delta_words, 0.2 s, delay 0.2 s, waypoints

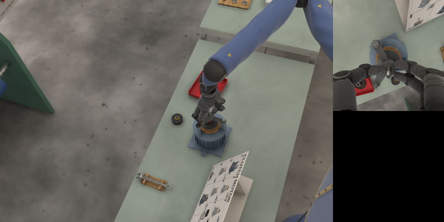R 36 1494 920, 0 100 0, -79 0 -61, 29, tips 0 -28 159, 15 24 161, -15 24 161. Base. Camera 1700, -9 84 54, 99 11 0

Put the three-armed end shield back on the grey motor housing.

R down 3 tipaway 0 open 13t500493500i500507500m500508500 B500500500
